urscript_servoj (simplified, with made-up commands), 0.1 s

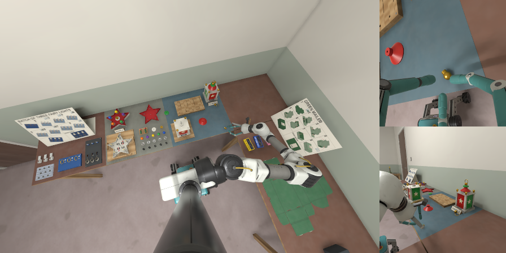R joints 101 115 -140 100 -53 38 -85, 318 -481 61, 45 41 -79, -63 -49 -61, 29, tips 0 -21 199, 18 10 199, -18 11 200. Torso joints 423. Base. Camera 32 -28 1142, 35 -9 -93, -28 -96 -1
servoj([1.7646, 2.0107, -2.4404, 1.7387, -0.9200, 0.6550, -1.4911])
rq_move(213)
set_thumb([0.000, -0.021, 0.199])
set_index([0.018, 0.010, 0.199])
set_middle([-0.018, 0.011, 0.200])
set_torso([0.423])
set_base([0.000, 0.000, 0.0000])

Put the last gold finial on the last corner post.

servoj([1.8103, 1.9994, -2.5040, 1.7167, -0.9117, 0.6295, -1.5694])
set_thumb([0.000, -0.020, 0.199])
set_middle([-0.018, 0.010, 0.200])
set_base([0.000, 0.000, -0.0001])
